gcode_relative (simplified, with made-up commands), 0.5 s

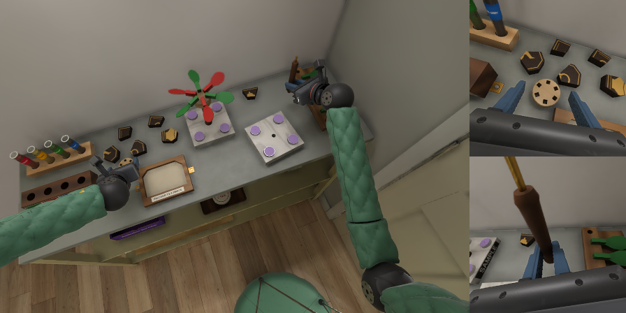R 867 -9 987, 72 46 -52, 54 -84 0, 18. L 613 577 916, 68 28 -68, 38 -93 0, 79. Base. Camera 280 160 1696, 41 4 -91, -2 -100 -5

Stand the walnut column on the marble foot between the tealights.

T1 G91 G1 X-108.3 Y44.4 Z-22.6 A-0.2 B0.0 C4.8 S10.0
